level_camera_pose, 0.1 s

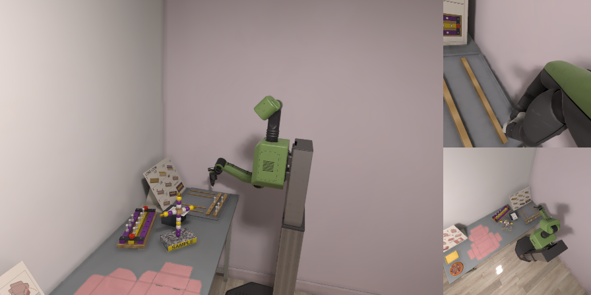R -21 792 1854, 0 100 1, -35 -1 94, 0, tips 15 37 124, 16 56 125, 7 44 64, -10 41 57. Base. Camera 895, 2 26 96, 100 -6 0
R495698713500600501465499594000t500500500i500500500m500500500r500500500 B500500500

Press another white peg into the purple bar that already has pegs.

R485693719500600501463499593000t502511497i502489496m500501499
